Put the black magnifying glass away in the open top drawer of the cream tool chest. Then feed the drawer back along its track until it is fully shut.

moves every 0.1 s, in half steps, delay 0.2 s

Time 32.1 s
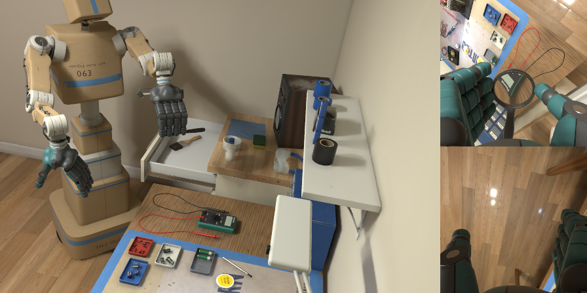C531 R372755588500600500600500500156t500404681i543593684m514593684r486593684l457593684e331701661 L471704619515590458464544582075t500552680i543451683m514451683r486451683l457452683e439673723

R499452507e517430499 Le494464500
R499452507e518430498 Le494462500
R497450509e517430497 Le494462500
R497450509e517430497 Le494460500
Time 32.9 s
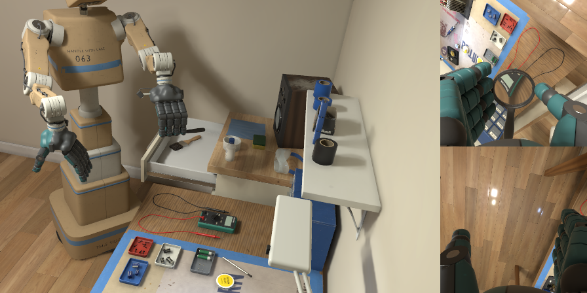C531 R372736588500600500600500500156t500404681i543593684m514593684r486593684l457593684e331681661 L471704619515590458464544582075t500552680i543451683m514451683r486451683l457451683e439667725

R497452509e518430498 Le496454499
R499452510e518430498 Le496452496
R499454510e518430498 Le494450497
R497456509e518432498 L496494510e496450496
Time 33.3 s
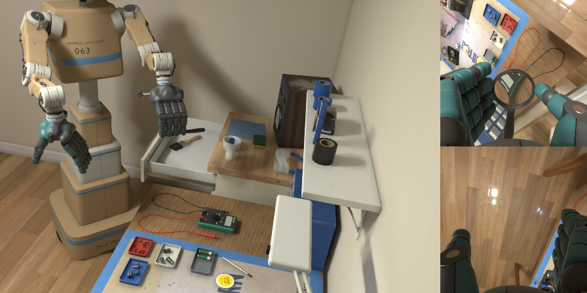C531 R372725588500600500600500500156t500404681i543593684m514593684r486593684l457593684e331671662 L471704619515590458464544582075t500552680i543451683m514451683r486451683l457451683e438662726

R497458509e517434497 Le496452493
R497460509e517436497 Le496452493
R497460509e518438498 Le496450493
R497464509e518442498 L498494511e497452494
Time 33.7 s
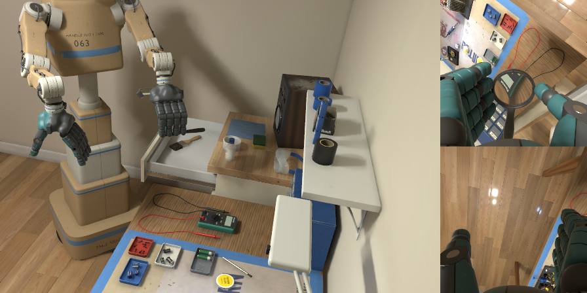C531 R372717588500600500600500500156t500404681i543593684m514593684r486593684l457593684e331662662 L471704619515589458464545582075t500552680i543451683m514451683r486451683l457451683e437657727

R499466510e518444498 Le497454492
R499470510e520448497 Le497454492
R499474510e520450497
R497478509e517456497 L496494513
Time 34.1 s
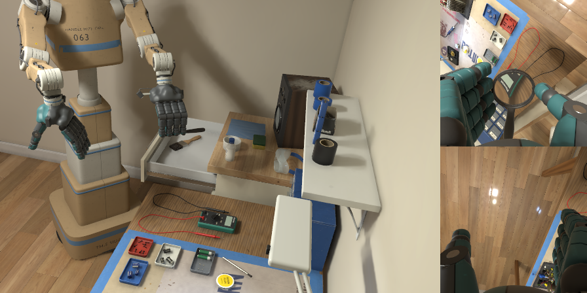C531 R372711588500600500600500500156t500404681i543593684m514593684r486593684l457593684e331656662 L471704619515590458464544582075t500552680i543451683m514451683r486451683l457451683e436653727

R497480509e518460495 L496492513
R496484510e520464494 L496494513
R497484509e520464497
hold
